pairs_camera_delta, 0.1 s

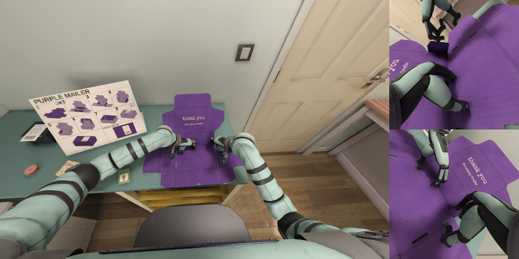R 110 99 657, -3 60 80, -52 -69 50, 25, tips 13 13 90, 13 66 91, 5 37 63. L -38 113 698, 0 63 77, -89 35 -29, 54, tips 11 -7 104, 18 -73 105, 4 -74 105. Base. Head -3 49. Camera 625, 0 -64 -77

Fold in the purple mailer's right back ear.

R: position x=+30 y=+13 z=-11 rotation rx=-0.2 ry=-0.1 rz=-0.2 thumb thumb_x=+0 thumb_y=+0 thumb_z=+0 index index_x=-1 index_y=+0 index_z=+1 | L: position x=-1 y=+8 z=+7 rotation rx=-0.3 ry=-0.2 rz=+0.3 grip=+3 thumb thumb_x=+0 thumb_y=+1 thumb_z=+0 index index_x=+0 index_y=+0 index_z=+0 middle middle_x=+0 middle_y=-4 middle_z=+1 | base forward=+0 left=+0 turn_left=+0.0
